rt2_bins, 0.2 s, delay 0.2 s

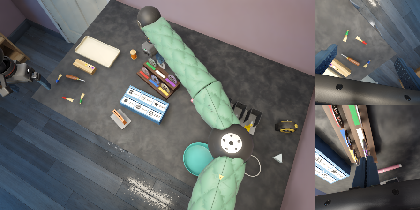R 976 -335 147, -19 -17 -97, 65 -76 0, 1. L 843 164 247, 0 0 -100, 0 100 0, 110. Camera 479 -300 885, 36 0 -93, -9 -100 -3

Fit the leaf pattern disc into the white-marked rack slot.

0 128 128 117 128 128 128 255 128 128 128 128 128 128 0
